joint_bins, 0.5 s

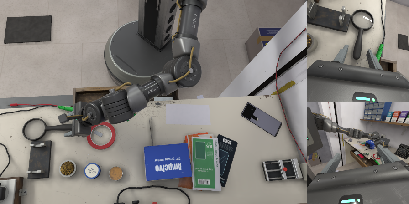R joints 62 41 -42 111 -45 33 -122, 474 -67 298, -16 98 -7, 94 17 30, 110. L joints 66 36 -55 67 -61 -8 -120, 726 251 28, 47 -47 -74, -71 -71 0, 56. Torso joints 604. Camera 721 577 849, -31 -18 -93, -64 76 7

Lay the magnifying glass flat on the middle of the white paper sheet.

128 128 128 128 128 128 128 255 127 124 126 121 133 129 123 131 128
